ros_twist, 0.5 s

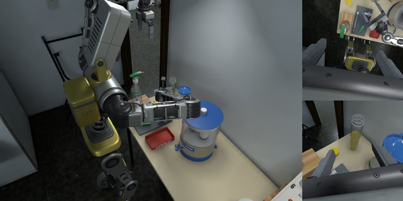R 463 84 238, 59 64 -49, 80 -53 28, 80. L 367 168 618, 0 0 -100, 0 -100 0, 110. Base. Camera -145 -829 1151, 35 65 -68, 87 -48 -1

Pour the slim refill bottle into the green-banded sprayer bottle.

right_twist: {linear: {x: 0.040, y: 0.049, z: -0.119}, angular: {x: 0.57, y: 0.16, z: -0.47}}
right_gripper: {position: 0.080}
left_twist: {linear: {x: 0.000, y: 0.000, z: 0.000}, angular: {x: 0.00, y: 0.00, z: 0.00}}
left_gripper: {position: 0.110}
cmd_vel: {linear: {x: 0.000, y: 0.000}, angular: {z: 0.000}}
